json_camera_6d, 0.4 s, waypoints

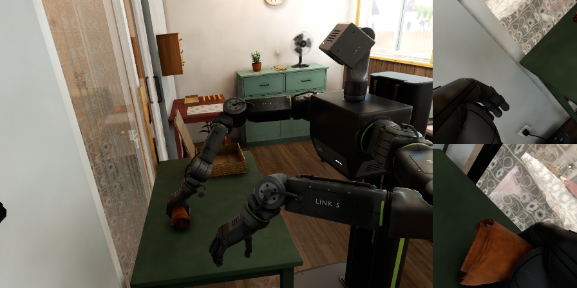R -135 269 1021, 8 92 39, -99 13 -10, 21, tips 13 19 104, 17 53 104, 3 53 105, -11 50 102, -23 51 92. L 40 259 659, 9 92 39, 100 -8 -5, 50, tips 12 -8 104, 18 -71 106, 3 -70 105, -11 -71 102, -23 -73 92. Base. Camera 655, -9 -92 -38
{"right": {"position": [-0.135, 0.269, 1.021], "rotation": [0.146, 0.375, -0.916, -0.986, 0.133, -0.102], "gripper": 0.021, "thumb": [0.013, 0.019, 0.104], "index": [0.017, 0.053, 0.104], "middle": [0.003, 0.053, 0.105], "ring": [-0.011, 0.050, 0.102], "little": [-0.023, 0.051, 0.092]}, "left": {"position": [0.040, 0.259, 0.659], "rotation": [0.012, -0.392, 0.920, 0.996, -0.077, -0.046], "gripper": 0.050, "thumb": [0.012, -0.008, 0.104], "index": [0.018, -0.071, 0.106], "middle": [0.003, -0.070, 0.105], "ring": [-0.011, -0.071, 0.102], "little": [-0.023, -0.073, 0.092]}, "base": [0.000, 0.000, 0.000]}

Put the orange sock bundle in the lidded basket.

{"right": {"position": [-0.139, 0.215, 0.998], "rotation": [0.146, 0.375, -0.916, -0.986, 0.134, -0.102], "gripper": 0.021, "thumb": [0.012, 0.018, 0.104], "index": [0.017, 0.051, 0.104], "middle": [0.003, 0.053, 0.104], "ring": [-0.011, 0.048, 0.102], "little": [-0.023, 0.050, 0.092]}, "left": {"position": [0.040, 0.259, 0.659], "rotation": [0.012, -0.392, 0.920, 0.996, -0.077, -0.046], "gripper": 0.050, "thumb": [0.012, -0.008, 0.104], "index": [0.018, -0.071, 0.105], "middle": [0.003, -0.070, 0.105], "ring": [-0.010, -0.071, 0.102], "little": [-0.023, -0.073, 0.092]}, "base": [0.000, 0.000, 0.000]}
